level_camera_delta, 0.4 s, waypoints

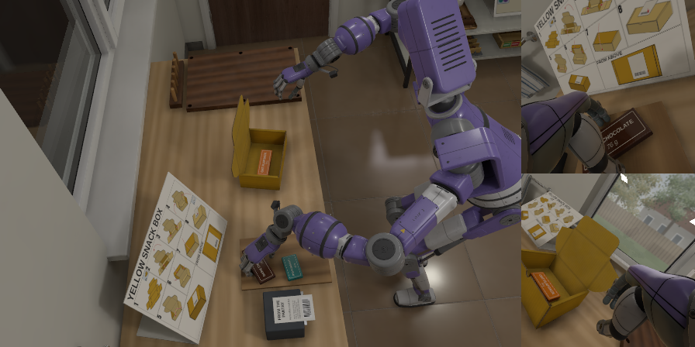R 0 1266 1308, -36 93 -10, -89 -37 -27, 27, tips 15 26 124, 21 68 126, 4 68 125, -13 68 121. L -108 1400 714, 0 100 0, 90 0 45, 70, tips 15 -4 125, 21 -89 126, 4 -89 125, -13 -90 122. Base. Camera 1429, -6 80 60, 100 7 0

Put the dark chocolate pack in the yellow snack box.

R500500500500500500499t500500500i500500499m500500500r500500500 L500507499500500500493t500495500i500505500m500506500r500505500
